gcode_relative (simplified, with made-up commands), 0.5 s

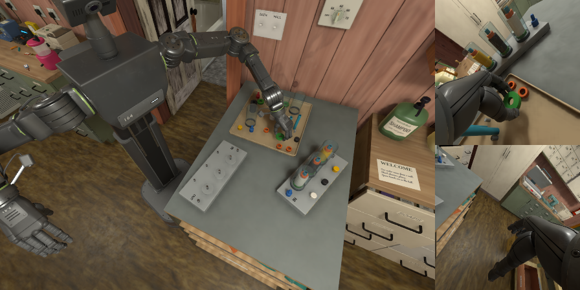R 324 -382 1174, 0 0 -100, 100 0 0, 81, tips 13 -10 103, 18 89 104, 3 90 105, -11 90 102, -24 88 86. L 517 405 913, 0 0 -100, -100 7 0, 32, tips 13 -17 105, 20 -62 105, 5 -62 105, -8 -33 52, -17 -33 47. Base. Camera 697 -198 1651, -41 41 -81, 75 67 -4

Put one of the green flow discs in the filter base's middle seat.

T2 G91 G1 X-30.0 Y-108.7 Z22.4 A0.2 B-0.1 C-11.8 S17.7
T2 M100 (ring) 0.2 0.2 -3.1
T2 M100 (little) -0.9 -1.1 -3.2
